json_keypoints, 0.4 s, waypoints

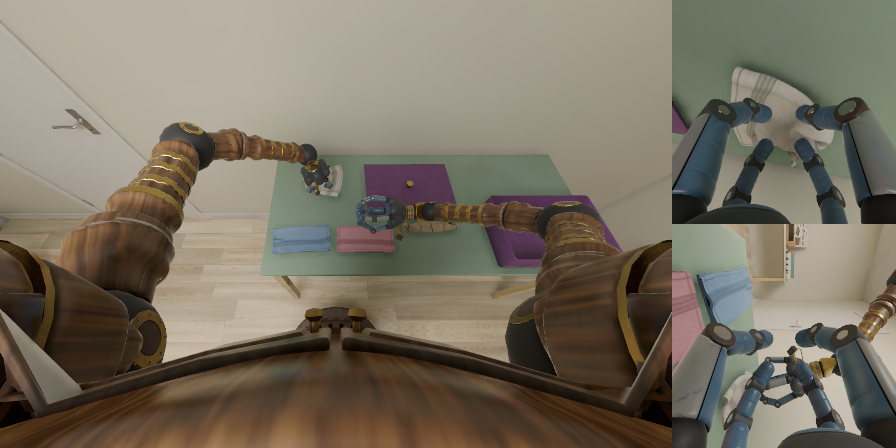R 567 -104 982, 0 100 -9, 71 6 70, 45, tips 0 -32 179, 32 0 179, 0 32 179, -32 0 179. L 817 78 883, 29 -12 -95, -75 58 -30, 48, tips 0 34 179, 34 0 179, 0 -34 179, -34 0 179. Base. Head 0 62. Camera 103 -2 1786, 46 0 -89, 0 -100 0
{"right": {"points": [567.5, -223.8, 992.5, 544.2, -106.4, 959.2, 590.0, -102.2, 1004.8], "thumb": [0.0, -32.0, 178.5], "index": [32.4, 0.4, 179.2], "middle": [0.3, 32.3, 178.8], "ring": [-31.8, -0.3, 179.3]}, "left": {"points": [781.7, 91.6, 996.5, 790.9, 97.7, 872.2, 842.4, 57.9, 892.9], "thumb": [0.0, 33.9, 178.7], "index": [33.8, -0.1, 178.8], "middle": [-0.2, -34.0, 178.5], "ring": [-33.8, 0.1, 178.7]}, "base": [0.0, 0.0, 0.000], "head": [0.000, 1.083]}

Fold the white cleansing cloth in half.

{"right": {"points": [567.4, -223.6, 992.7, 544.4, -106.1, 959.5, 589.7, -102.0, 1004.6], "thumb": [0.0, -32.1, 178.5], "index": [32.6, 0.4, 179.1], "middle": [0.3, 31.6, 178.8], "ring": [-31.9, -0.3, 179.3]}, "left": {"points": [768.7, 90.0, 982.1, 780.6, 110.3, 859.4, 812.6, 49.3, 872.4], "thumb": [0.0, 35.1, 178.7], "index": [35.0, -0.1, 178.8], "middle": [-0.2, -35.2, 178.6], "ring": [-35.8, 0.1, 178.7]}, "head": [0.002, 1.083]}
